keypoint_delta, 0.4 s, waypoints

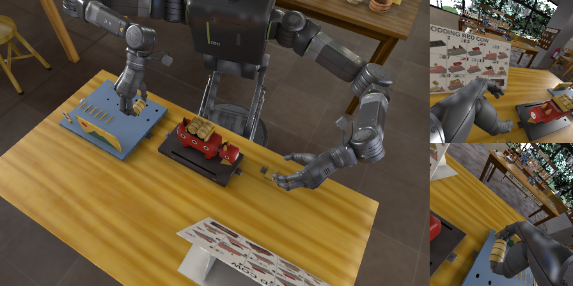R -247 762 646, 0 100 0, -50 0 -87, 45, tips 15 14 124, 24 74 125, 6 75 126, -10 42 56, -22 41 51. L 204 746 409, -69 61 40, 50 -1 87, 58, tips 15 -10 124, 24 -83 125, 6 -83 125, -10 -40 66, -22 -39 60. Base. Camera 900, 1 83 55, 100 -1 0

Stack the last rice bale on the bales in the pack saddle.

R634465445494499487508499513t501513498i500493499m500494499r500499501l500500500 L501500500t500499500i500500500m500500500r500500499l500501500 B500500500
